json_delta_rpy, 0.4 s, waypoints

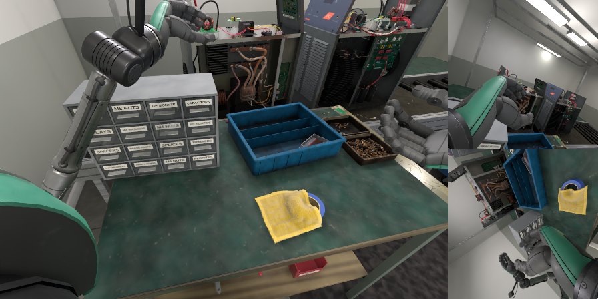R 468 -84 429, 15 89 43, 45 33 -83, 29, tips 15 25 124, 21 69 125, 4 69 125, -12 70 122, -28 72 109. L 508 303 493, 85 -45 -27, -52 -72 -46, 43, tips 15 -18 124, 21 -76 125, 4 -76 125, -12 -77 122, -27 -79 109. Camera 78 38 582, 68 34 -65, 45 -89 0

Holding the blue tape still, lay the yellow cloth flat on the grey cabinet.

{"right": {"position": {"x": 30.5, "y": 5.7, "z": -54.7}, "rotation": {"roll": 4.5, "pitch": 24.9, "yaw": -2.1}, "grip": 0.31, "thumb": {"thumb_x": 0.0, "thumb_y": -0.4, "thumb_z": 0.1}, "index": {"index_x": 0.0, "index_y": 0.3, "index_z": 0.0}, "middle": {"middle_x": 0.0, "middle_y": -0.3, "middle_z": 0.4}, "ring": {"ring_x": 0.0, "ring_y": 0.4, "ring_z": 0.1}, "little": {"little_x": -0.1, "little_y": -0.7, "little_z": 0.2}}, "left": {"position": {"x": -6.2, "y": -40.5, "z": -70.5}, "rotation": {"roll": 13.0, "pitch": 5.7, "yaw": -11.6}, "grip": 0.46, "thumb": {"thumb_x": 0.1, "thumb_y": 0.4, "thumb_z": 0.0}, "index": {"index_x": 0.0, "index_y": -0.7, "index_z": 0.3}, "middle": {"middle_x": 0.0, "middle_y": -0.2, "middle_z": 0.1}, "ring": {"ring_x": 0.0, "ring_y": 0.2, "ring_z": 0.0}, "little": {"little_x": -0.1, "little_y": -0.6, "little_z": -0.4}}}
